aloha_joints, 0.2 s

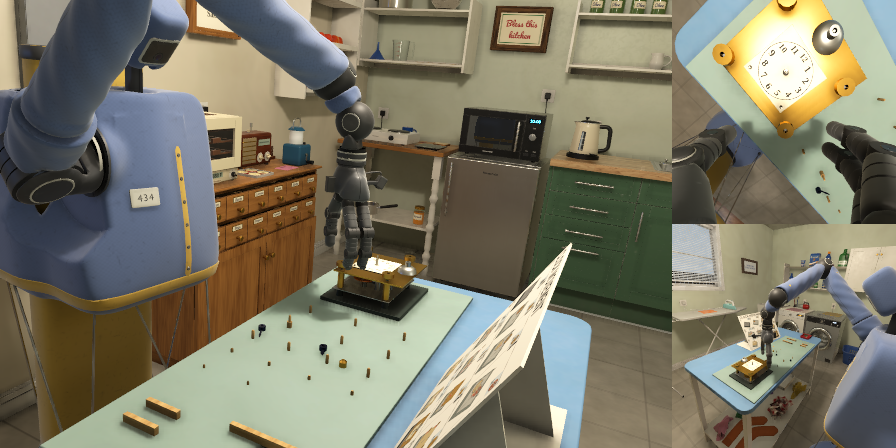R joints 134 7 -111 115 -57 33 -127, 565 130 124, 0 -1 -100, 83 -56 0, 116, tips 0 -75 177, 15 65 178, -15 63 178. Torso joints 455. Base. Camera 1141 -782 472, -53 81 -26, 82 57 8
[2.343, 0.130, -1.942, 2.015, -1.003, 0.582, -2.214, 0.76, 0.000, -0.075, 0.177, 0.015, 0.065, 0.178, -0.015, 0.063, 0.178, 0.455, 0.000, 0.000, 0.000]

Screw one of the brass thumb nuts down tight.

[2.353, 0.128, -1.952, 2.016, -0.988, 0.588, -2.350, 0.65, 0.000, -0.066, 0.177, 0.015, 0.054, 0.178, -0.015, 0.052, 0.178, 0.455, 0.000, 0.000, 0.000]
